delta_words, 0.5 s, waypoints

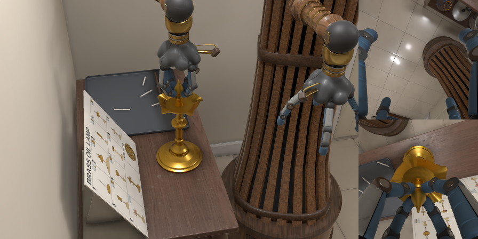R -4 841 1170, 0 100 1, -77 0 -64, 25, tips 0 -22 176, 22 -2 176, 1 22 176, -21 0 176. L 403 845 1007, 0 100 0, -99 0 15, 195, tips 0 110 179, 110 0 179, 0 -110 179, -110 0 179. Base. Camera 1134, 0 63 77, 100 0 0

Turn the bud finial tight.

R right 0 ccw 1 close 15t500517489i471504481m498472482r528499482 L right 0 tipaway 0 B500500500
